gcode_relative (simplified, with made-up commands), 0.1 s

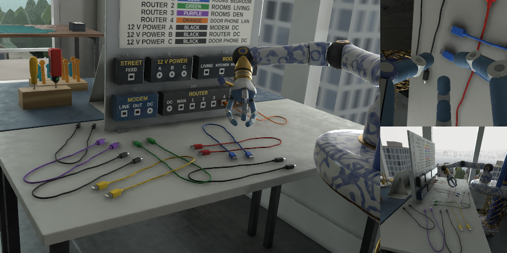R 412 250 902, -65 31 -69, 64 -27 -72, 29, tips 0 -22 147, 20 11 147, -19 11 146. Base. Camera -709 979 1315, 85 -41 -32, -41 -91 7

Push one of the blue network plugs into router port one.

G91 G1 X-8.1 Y5.3 Z-11.4 A-0.2 B0.0 C4.1 S29.1
